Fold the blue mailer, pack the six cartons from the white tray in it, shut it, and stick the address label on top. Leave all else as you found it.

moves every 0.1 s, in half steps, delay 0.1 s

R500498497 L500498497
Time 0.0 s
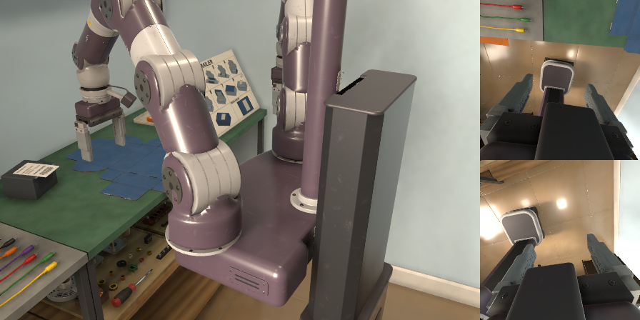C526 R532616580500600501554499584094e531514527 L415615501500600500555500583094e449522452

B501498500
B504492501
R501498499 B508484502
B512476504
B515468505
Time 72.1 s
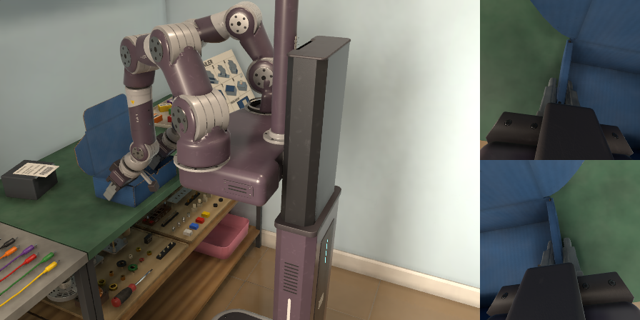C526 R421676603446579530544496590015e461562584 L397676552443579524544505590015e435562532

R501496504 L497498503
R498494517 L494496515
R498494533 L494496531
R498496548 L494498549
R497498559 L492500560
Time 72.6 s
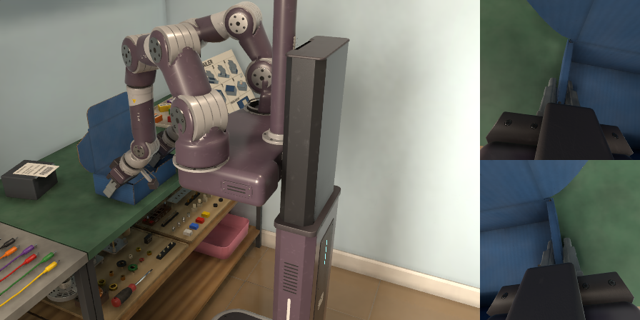C526 R420675607445578531544495590015e462562586 L396676555442578524544505590015e436562533

R493498565 L491500564500500500500
R493498565 L491500564
R493498565503504500500 L491500564501502502500
R495498561 L491500562
R495500551 L494502549
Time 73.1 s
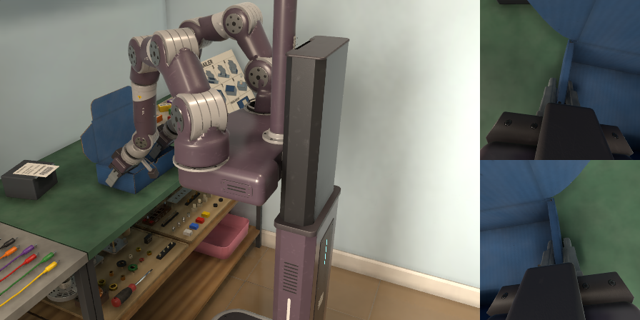C526 R419675625446578531545496589015e465562597 L394676574442578524544506590016e438564541

R496502537 L495502535
R500502518 L498504517
hold
L499502498500500503500
hold
hold
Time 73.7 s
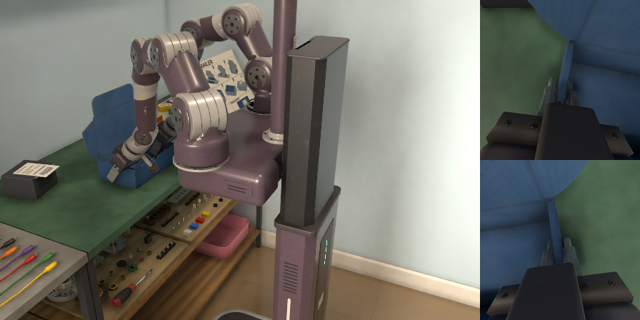C526 R418675631447578531545495589015e466563602 L393676580443578524545505589015e439566544

R500492500503500503515 L499492498500500503514
R500476500503500503513 L499474498500500503512
R500430500 L500428497
R507390499500502500500 L499388493501504502500
R545392505495510491500 L485394466500524497500
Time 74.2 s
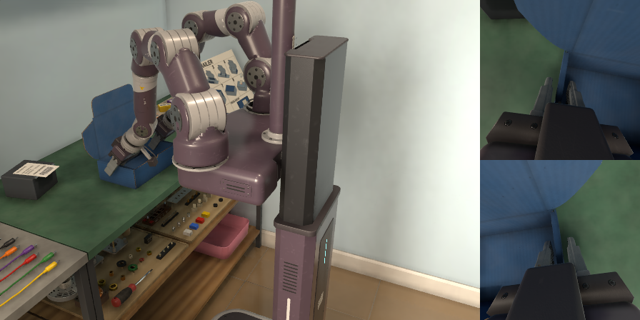C526 R418666632446578532545495589028e468558601 L393667581442578524545506589027e440560543

R581418511489518483500 L470424442498542494500
R580446512488520482500e533454496 L468456436496544493500e479466401
R564464512487518485500e516470500 L475476448496534493500e490488418
R557472513487518485500 L479482455496528495500e489492439
R557472513489516486500e538470492 L479480458495526497500e472476463
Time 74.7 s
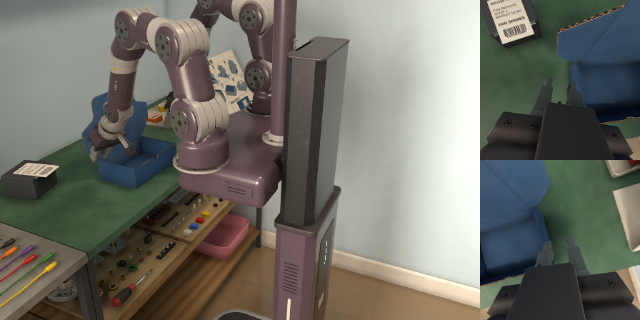C526 R435649634460586531557497582028e480537598 L387652569457581539571503571027e437545522

R560464513484522487500e539468491 L475478451495532497500e479482484
R565454519479532484500 L470476442496542495500
R569444524475538482500 L464470434498550494500
R572440529471542480500 L463472429496556495500
R577434530469548481503 L459468425496560498500
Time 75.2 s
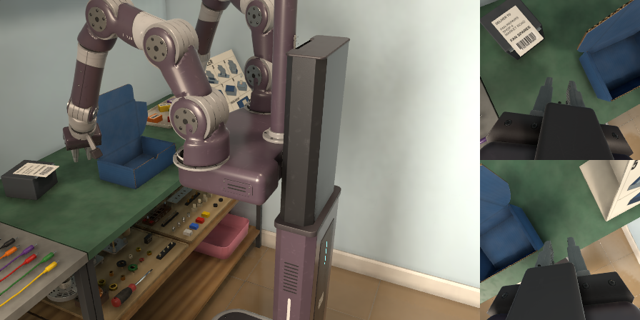C526 R451638639479595523576501565028e489527597 L379645555476584549591502541027e425537512

R582436531473552486500 L460466422494560499500
R588442532478556489504 L460466419493562501497
R589450533485560494500 L459466418494564502497
R587460530492564499504 L457466419496564501500
R585466529496564501500 L455466420496564501500
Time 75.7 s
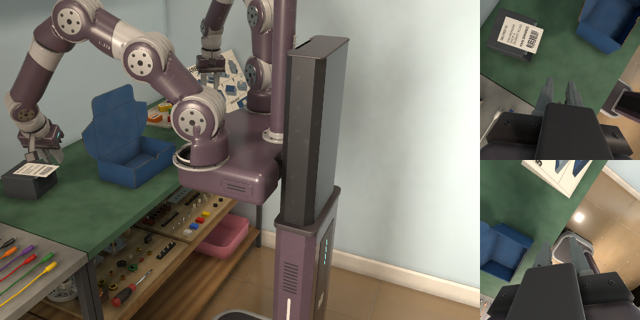C526 R472623648493599509598505521038e500520597 L368636535505586551599502487024e413536497

R584470530500562503504 L459468425496560501500
R584472530503562503500 L476480452496538501500
R585472529503564503504 L493492482498516501500
R585472529503564503500
R585472531504562505504
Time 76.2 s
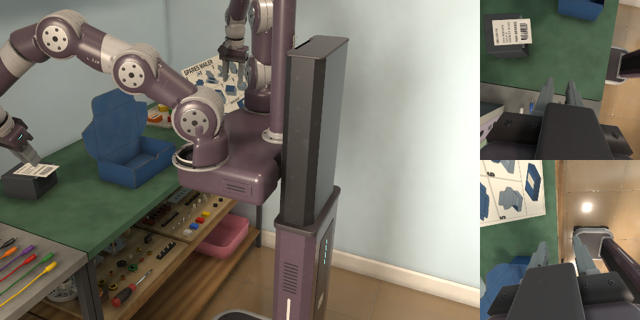C526 R494615655495599513593509465046e509517595 L361631522521587545589502454024e406542490

R584472530504562505500
R585472529503564503504 L501498502
R584472530503564503500
R584472530504562505504
R584472530504562505500
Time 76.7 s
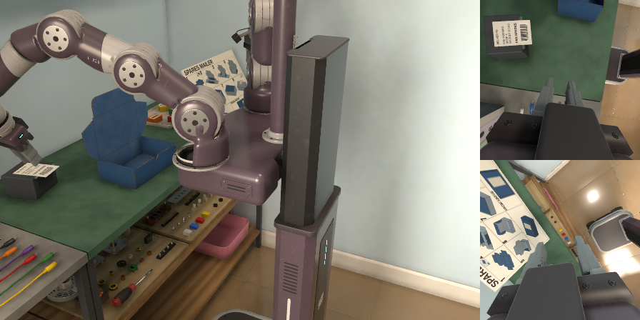C526 R513609663498599517564514425054e515515595 L361631523521587545589502454024e406543491

R578474526503558503500
R552482517501538502500
R522492505502516499500
hold
hold
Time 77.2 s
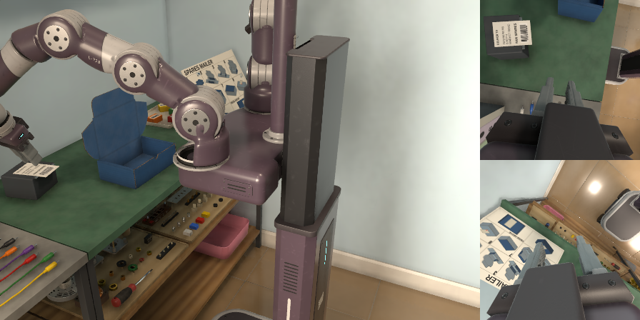C526 R528604668502598519530517406058e519515597 L361631523521587545589502454024e406543491

hold
R502500499
L503498497
L505496496
R502500499
hold
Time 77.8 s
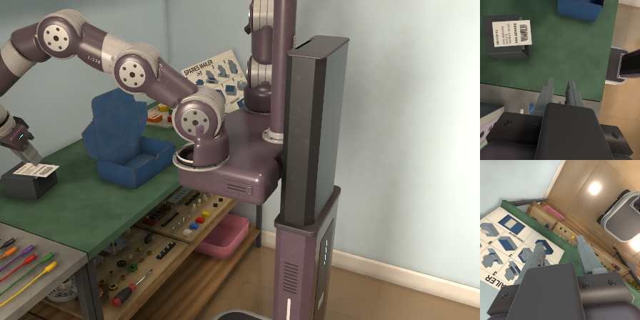C526 R528604668502598519530517406058e519515597 L361631523521587545589502454024e406542490

hold
hold
B499498503
B497495509
B494489516
B490484524
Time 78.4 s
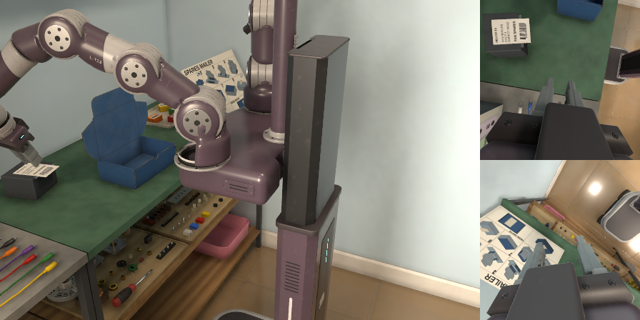C526 R526604669502598519532517407058e519515597 L362631521521587545590502455024e407542490

B487478533
B485473541
B483468548
B481464554
B479460560
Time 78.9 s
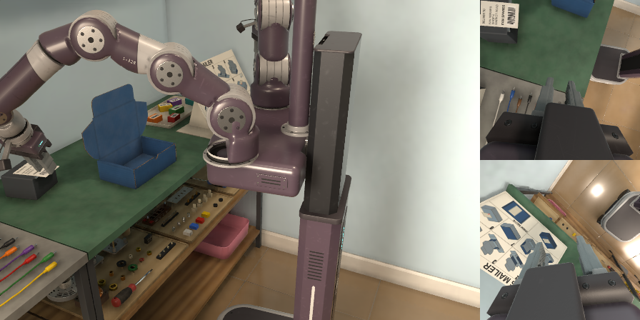C526 R518604679500598519545517412058e521515606 L376631509514587548595502468024e423542485

B477456566
B475452572
B473449576
B472446579
B472444582
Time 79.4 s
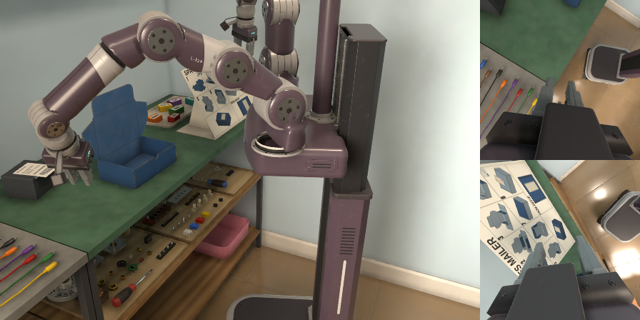C526 R501604692495598519563517424058e520515623 L401631495503587550600502491024e455542482

B471442585
B471441587
B471441587
B471441587
B471443585
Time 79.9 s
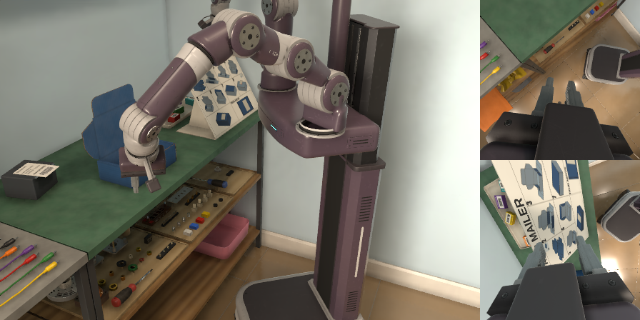C526 R472604705489598516585517450058e513515644 L443631486486587548597502524024e494542490

B471443584
B472444582
B473447579
B474450575
B475453570
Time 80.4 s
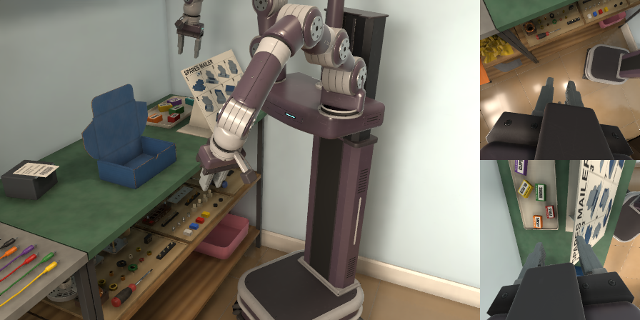C526 R446604708486598512595517474058e501515662 L477631489474587542587502549024e529542509

B477456565
B479461559
L501500498 B481465552
B484469546
B487475538
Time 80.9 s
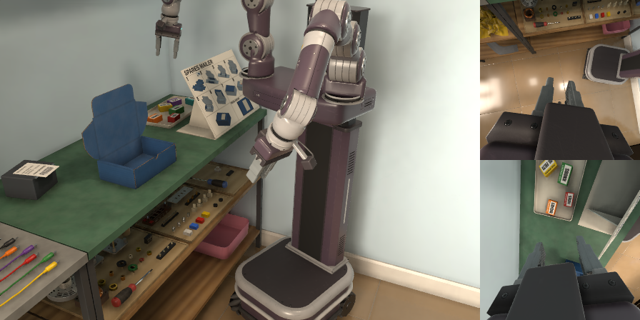C526 R423604704483598508599517498058e489515672 L507631499464587534572502569024e550542529

B489480530
B491485522
B494490515
hold
hold
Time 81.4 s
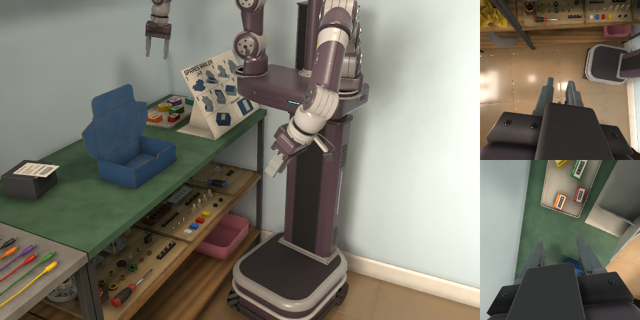C526 R415604701482598507598517507058e482515676 L516631504462587531566502575024e558542540

hold
hold
hold
hold
R487534518499522494500
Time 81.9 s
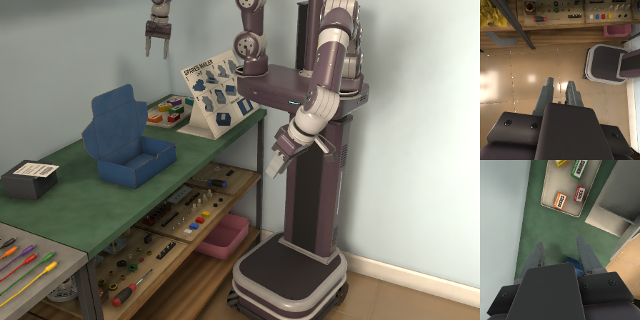C526 R415604701482598507598517507058e482515676 L516631504462587531566502575024e558542540

R473568532498544486500
R463588542499554482500
R462592544500556483500
R467600540501552486500
R474608535500544490500
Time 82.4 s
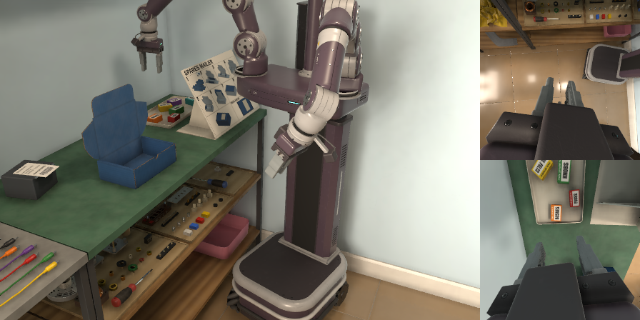C526 R407623709499600509595504468058e464526683 L516631504462587531566502575024e558542540

R484618528502530494500
R492622521501516498500
R498624516
R502616514
R504574508
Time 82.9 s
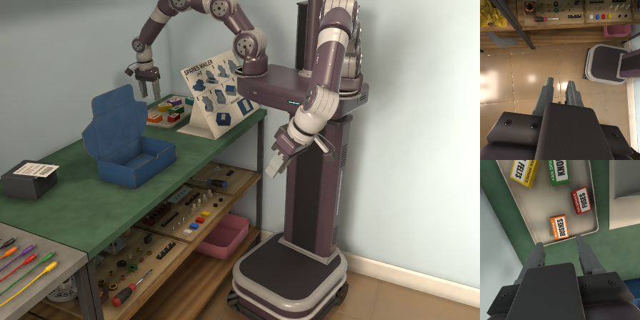C526 R404655715506599508587499451058e448548691 L516631504462587531566502575024e558542540

R503526502
hold
hold
hold
hold
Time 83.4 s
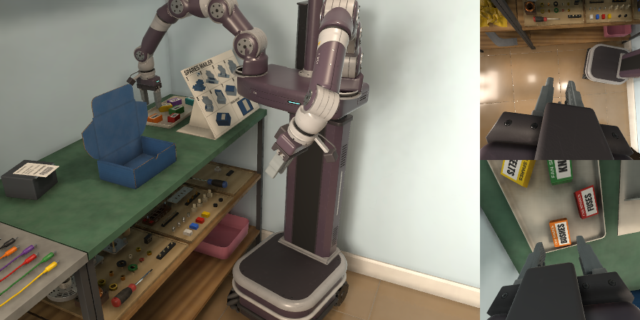C526 R404661716505599509587500451058e446554692 L516631504462587531566502575024e558542540

hold
R500498500
hold
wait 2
R503530500500502500497
R503560500500502500497
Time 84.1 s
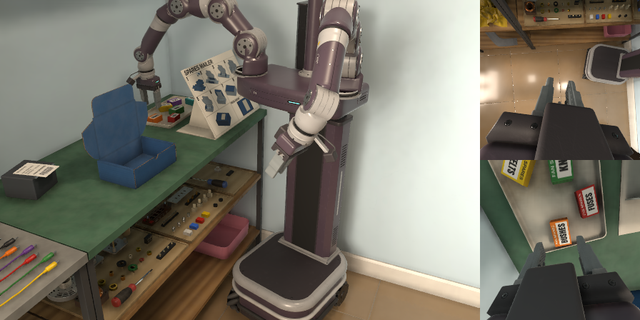C526 R403661716505599509587500451058e446554692 L516631504462587531566502575024e558542540

R501570498
R500558500
R502538501
R503516500
R503502500
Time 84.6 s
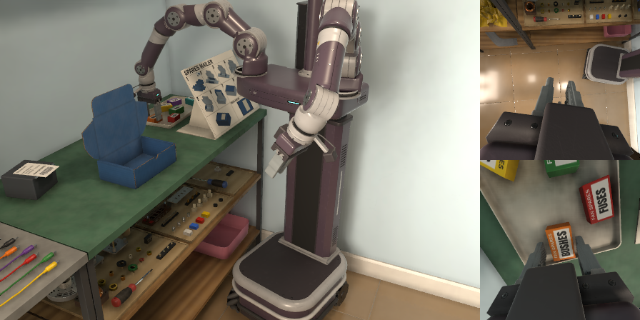C526 R403676716506599509587499450055e442566694 L516631504462587531566502575024e558542540

hold
R502498501
R502498501500500500473
hold
hold
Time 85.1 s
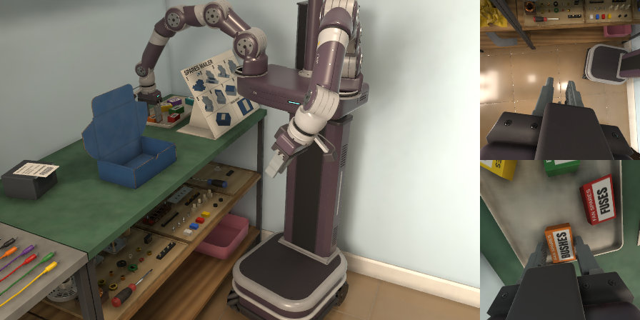C526 R403676716505599509587500450040e442566694 L516631504462587531566502575024e558542540

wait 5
R503496500
hold
hold
hold
R508452483500492500500
R513410462500482500500
R524408428500466500500
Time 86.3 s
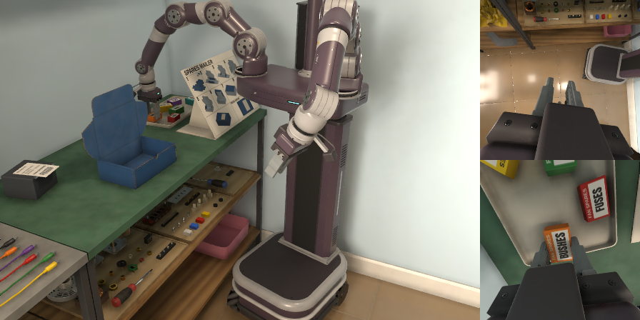C526 R404670714504599509589501454039e443563693 L516631505462587531566502575024e558542540

R533436400498452499500
R537454385500448497500
R535458384500448497500
R538460383498448499500
R544462385497450498500
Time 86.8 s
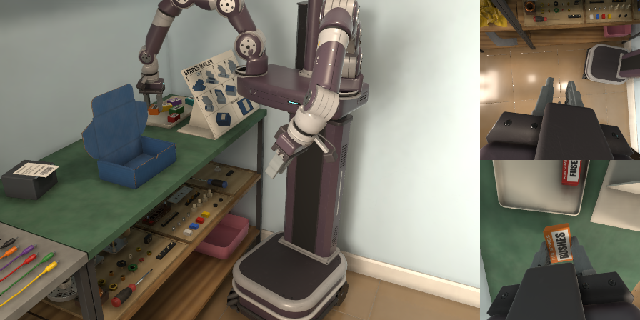C526 R411655687500599512600501494039e450543676 L516631504462587531566502575024e558542540

R554466385497452498500
R558470386497452498500
R555476384498452499500
R546480382498452499500
R525486381497454498500
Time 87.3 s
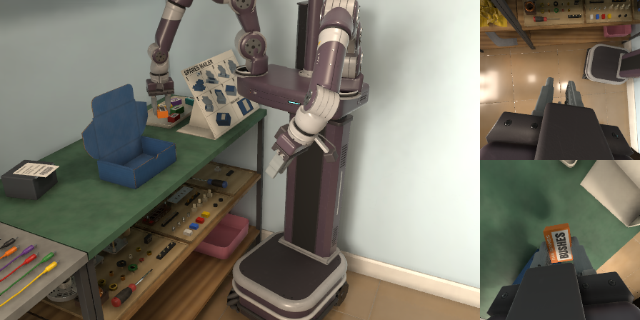C526 R422648659496599511594501533039e461532659 L516631504462587531566502575024e558542540

R500494377497454498500
R474500378498458499500
R455504381498460499500
R440508387497464500500
R432512391497466500500
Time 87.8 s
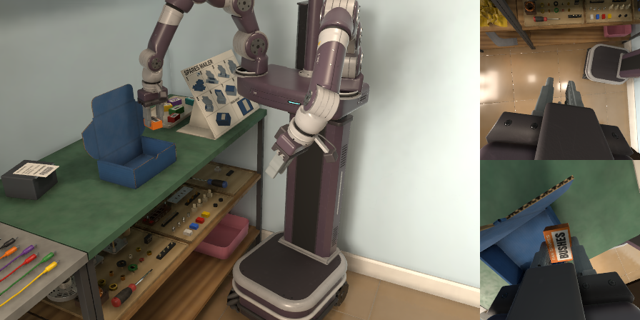C526 R419647625493599509572499569039e462535642 L516631504462587531566502575024e558542540

R429516394497466500500
R426518395497466500500
R427522398496470502500
R432524404496476502500
R458516439498486503500
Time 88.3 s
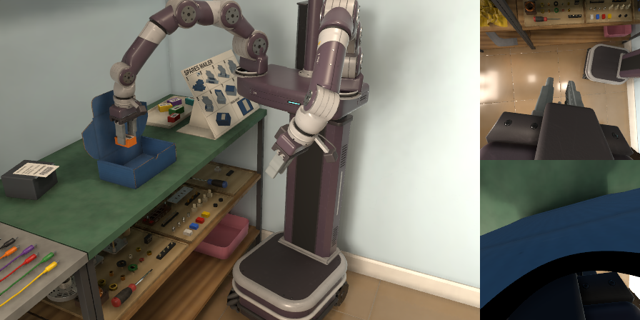C526 R400652598492599506551499586039e452551628 L516631504462587531566502575024e558542540

R485506476
hold
hold
hold
hold
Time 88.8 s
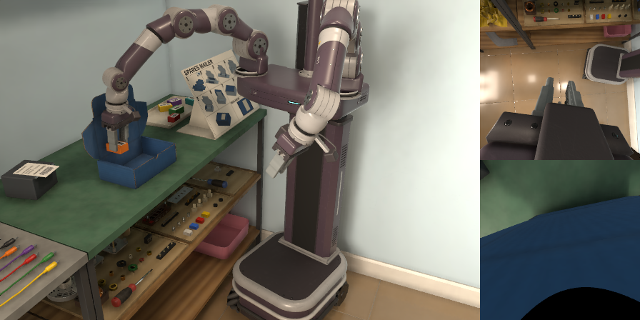C526 R396653592490599505547501588039e449559624 L517631504462587531566502575024e558542540

R499500502
R499500502
hold
hold
hold
R498548503
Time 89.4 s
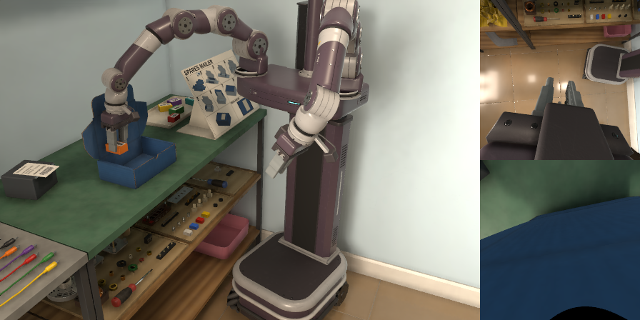C526 R396654592490599505547500588039e449559624 L516631504462587531566502575024e558542540

R494594505
R494606505
R496582502
R498548503
R498518503
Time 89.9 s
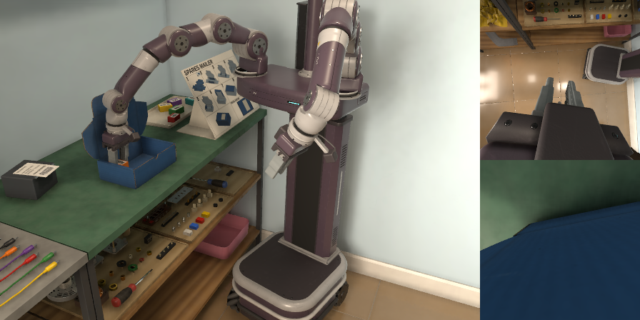C526 R394673593491599505547500588039e445574622 L516631504462587531566502575024e558542540

R495504504
R498502503500500500514
R498502503500500500511
hold
hold
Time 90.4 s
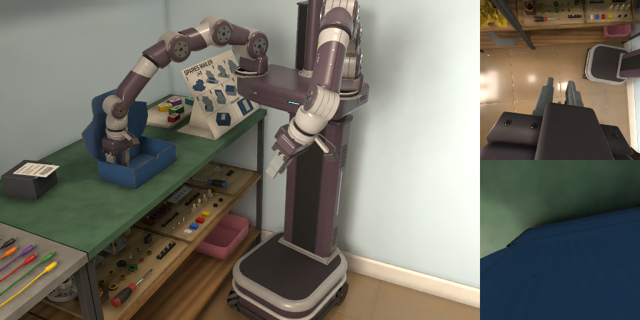C526 R393676593491599505547500588053e445577622 L516631504462587531566502575024e558542540

R503490502
R510444503
R518398509
R539390534
R561410566501498498500
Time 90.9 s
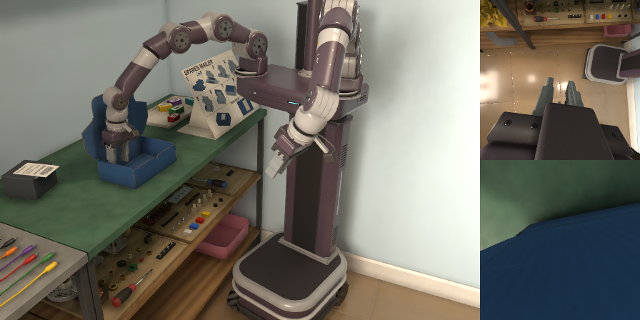C526 R394666594490599504547501588050e447567623 L516631504462587531566502575024e558542540

R572440594501496498500
R570462610501496498500
R569476617503494500500
R567480620503494500500
R562480624503492500500
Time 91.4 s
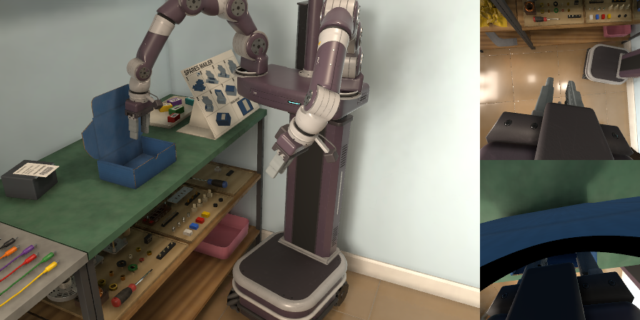C526 R411651617489599504544502590050e457541637 L516631504462587531566502575024e558542540

R555480626503492500500
R541480628504492501500
R524482631504494501503
R497484633
R473484630502500501500
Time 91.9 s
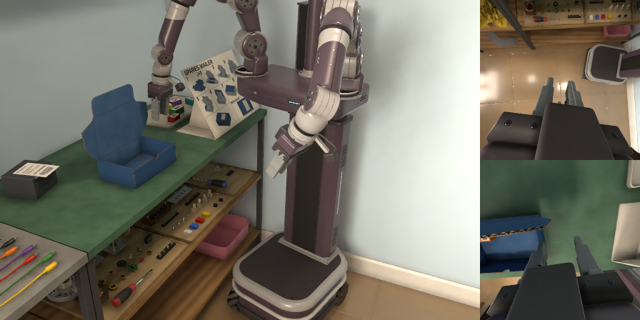C526 R423646649487599504538501593053e465530655 L517631504462587531566502575024e558542540

R449488624503504502500
R431492618
R426498615503500502500
R429504617504494505504
R443510625504484505500
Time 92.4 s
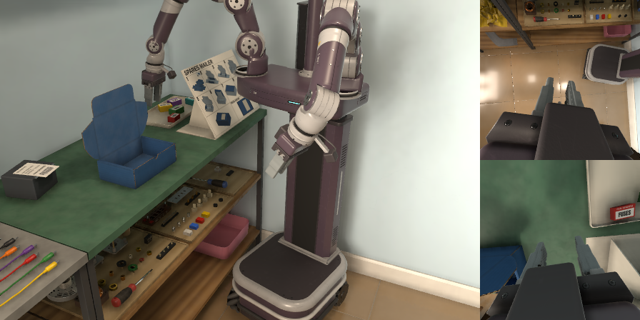C526 R410644680486599505538501592053e458531672 L516631504462587531566502575024e558542540

R464516628502476504500
R483522632502466504500
R499526634504460505500
R514530631504454505500
R524530628502450504500
